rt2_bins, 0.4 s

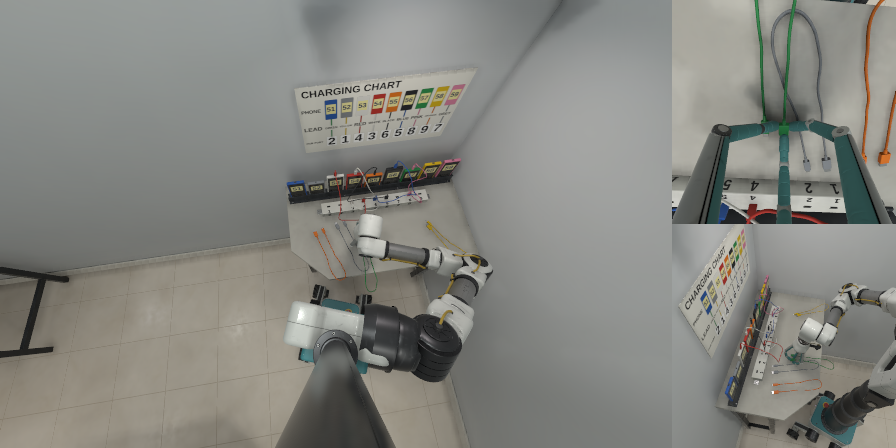R 393 -25 14, 16 7 -98, 10 99 9, 14, tips 0 -14 199, 11 8 199, -11 6 198. Base. Camera 37 5 1079, 35 7 -93, 20 -98 0

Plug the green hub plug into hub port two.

0 128 128 148 128 128 128 255 128 126 129 131 129 129 125 130 129 128 128 128
